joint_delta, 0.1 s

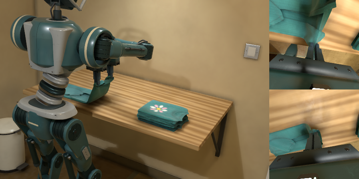R joints 80 16 -89 90 -100 93 75, 449 -30 948, -1 -8 -100, -2 -100 8, 4. L joints 92 11 -104 114 -95 73 -76, 310 -33 946, 1 -7 -100, 0 -100 7, 7. Torso joints 444. Base. Camera -1080 -1009 1544, 83 44 -35, 49 -87 7

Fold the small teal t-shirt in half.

R507479502487504509507503 L507526504522506501494501
